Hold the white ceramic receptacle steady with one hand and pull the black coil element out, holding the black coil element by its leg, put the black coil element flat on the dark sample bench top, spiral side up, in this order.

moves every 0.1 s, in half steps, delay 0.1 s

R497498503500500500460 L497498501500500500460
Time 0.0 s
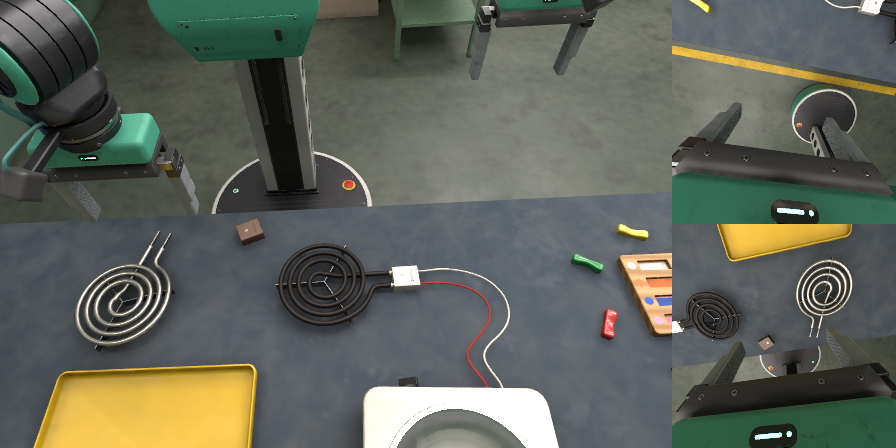C554 R436604328500600501400500497110e356561373 L559600383500600501400500498110e606568459

R504500502498494499460 L495500496497506501460
R514504502497482497460 L491504490494516504460
R535510505495472496460 L485514474493526506476e500510483
R553518507495468496460 L479524457493532508500e497502471
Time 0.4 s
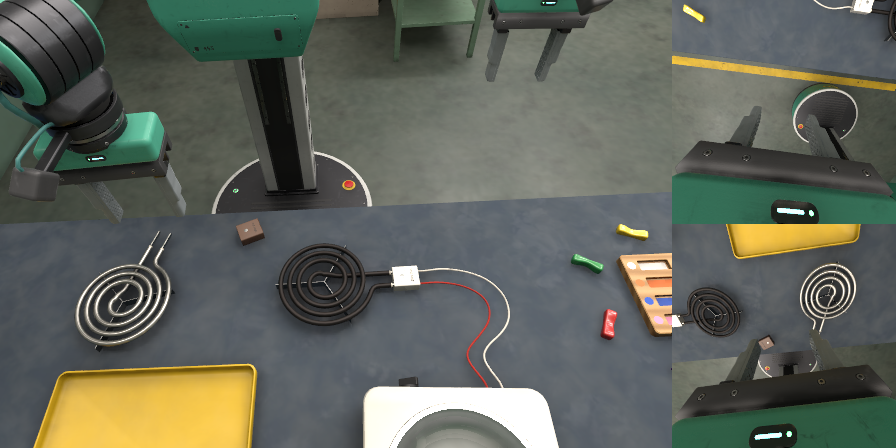C554 R438605328501600500401501488056e356562373 L558601381498600498400498506054e606568459

R567524506496464494468 L474532446490534509500
R567524506496464494500 L472530446489534511500
R565524509494464493500 L472530447489534511500
R565524509493464495500 L470530447488536508500
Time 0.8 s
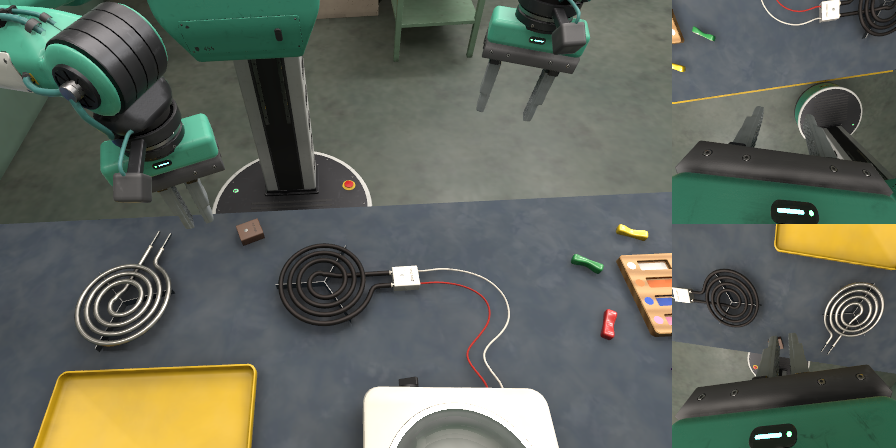C554 R453610329505600497407504462013e364565370 L553608369489599494405492531054e605568453

R566526507493464495500e549516490 L469530449488536508500e492498462
R566528507494464493500e549516492 L470532447487534510500e491502459
R566528507494464493500 L471534449489534511500
R564528507494464493500 L470532451490534509500
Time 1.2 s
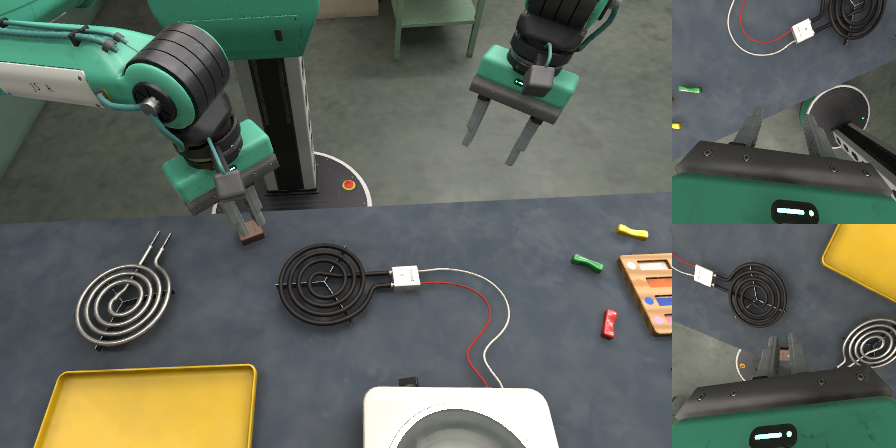C554 R467617330511599495422505438013e374569368 L547616357480597490418489556054e603567445

R563528509496464494500 L470532451488534508500
R564530507496464494500 L468534452487534510500
R563534509493464495500 L467536454489534511500
R563536509493464495500e554522500 L469538455489534511500
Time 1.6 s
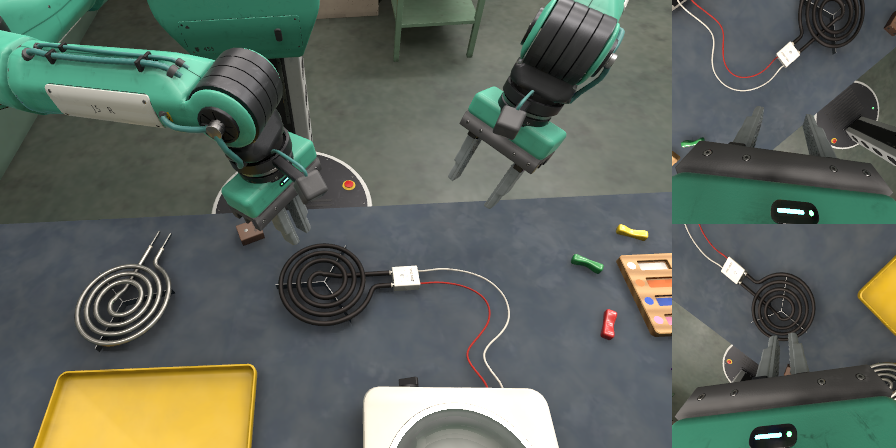C554 R482624331516599496441506419013e385575367 L541624346471595489436489576054e600567436

R560536507494464493500 L467540459488534508500
R560538507494464493500 L464540462488534508500e479508450
R555542507494464493500 L463542463489534511500e477510450
R551546508494464493500 L465546469489534511500
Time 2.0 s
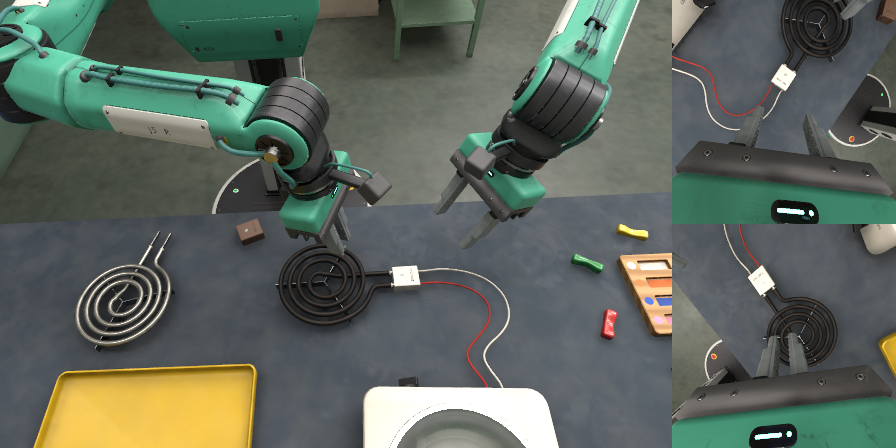C554 R496632333521598497466504406013e395580367 L534633337461592491458492591054e597569426

R545548507494464493500 L467546476488534508500
R535544505493464495500 L469540485488534508500
R524536505493466495500 L474530494490532509500
R511522505495472496500 L483518500491526507500
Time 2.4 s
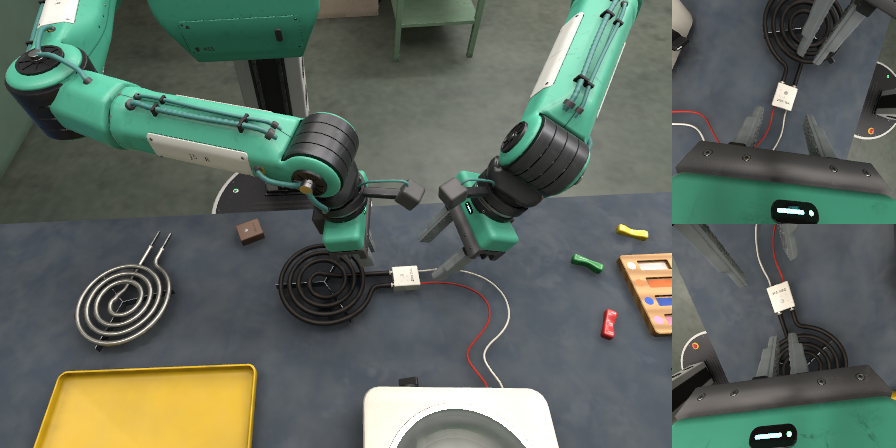C554 R505643334525597500493501400013e403588368 L528644332453588495484497599054e593574417

R503512503497482497500 L488508502494518504500
R499502502499492497500
hold
R497498503 L498496504500500500500
